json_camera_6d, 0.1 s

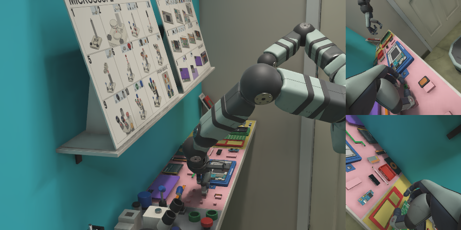R 235 42 1591, 5 96 28, -95 -4 30, 20, tips 14 16 91, 14 62 91, 5 36 62, -9 34 56. L 103 232 1255, 5 96 28, -21 29 -94, 8, tips 14 -25 90, 15 -54 92, 6 -37 62, -8 -34 55. Base. Camera 591, -5 -96 -28
{"right": {"position": [0.235, 0.042, 1.591], "rotation": [-0.294, 0.279, -0.914, -0.955, -0.037, 0.296], "gripper": 0.020, "thumb": [0.014, 0.016, 0.091], "index": [0.014, 0.062, 0.091], "middle": [0.005, 0.036, 0.062], "ring": [-0.009, 0.034, 0.056]}, "left": {"position": [0.103, 0.232, 1.255], "rotation": [0.977, 0.011, -0.215, -0.209, 0.287, -0.935], "gripper": 0.008, "thumb": [0.014, -0.025, 0.090], "index": [0.015, -0.054, 0.092], "middle": [0.006, -0.037, 0.062], "ring": [-0.008, -0.034, 0.055]}, "base": [0.000, 0.000, 0.000]}

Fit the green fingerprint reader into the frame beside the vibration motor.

{"right": {"position": [0.235, 0.042, 1.591], "rotation": [-0.294, 0.279, -0.914, -0.955, -0.037, 0.296], "gripper": 0.020, "thumb": [0.013, 0.016, 0.090], "index": [0.013, 0.062, 0.091], "middle": [0.005, 0.036, 0.062], "ring": [-0.009, 0.034, 0.056]}, "left": {"position": [0.102, 0.232, 1.254], "rotation": [0.977, 0.011, -0.214, -0.208, 0.286, -0.935], "gripper": 0.007, "thumb": [0.014, -0.026, 0.090], "index": [0.015, -0.052, 0.092], "middle": [0.006, -0.037, 0.062], "ring": [-0.008, -0.034, 0.055]}, "base": [0.000, 0.000, 0.000]}
